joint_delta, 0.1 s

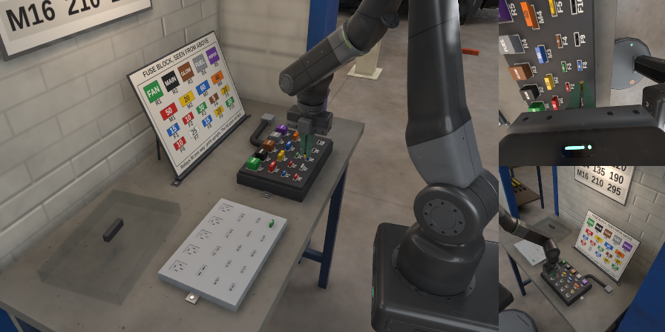R joints 32 31 101 1 48 -112, 376 -271 72, 0 1 -100, -98 18 0, 4. Torso joints 500. Base. Camera 279 631 653, 23 -79 -58, -96 -27 -1

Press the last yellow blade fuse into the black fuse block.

R558529457494513446496
